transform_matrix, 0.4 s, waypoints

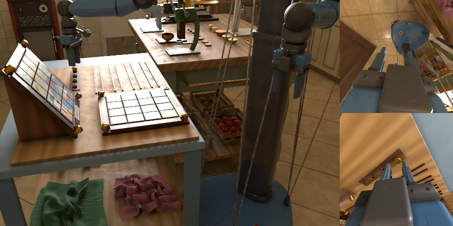R 423 -636 947, 0 0 -100, -86 -50 0, 32. L 190 222 995, 0 0 -100, 0 -100 0, 56. Base. Camera 1085 626 1399, -62 -63 -46, -71 70 -1
right matrix: 0.504 -0.864 0.004 0.423 -0.864 -0.504 0.001 -0.636 0.001 -0.004 -1.000 0.947; gripper: 0.032
left matrix: 1.000 0.000 -0.004 0.190 0.000 -1.000 0.003 0.222 -0.004 -0.003 -1.000 0.995; gripper: 0.056
base: 0.000 0.000 0.000

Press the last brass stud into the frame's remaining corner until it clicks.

right matrix: 0.483 -0.876 0.004 0.422 -0.876 -0.483 -0.004 -0.643 0.005 -0.002 -1.000 0.945
left matrix: 1.000 0.000 -0.005 0.190 0.000 -1.000 0.003 0.223 -0.005 -0.003 -1.000 0.995
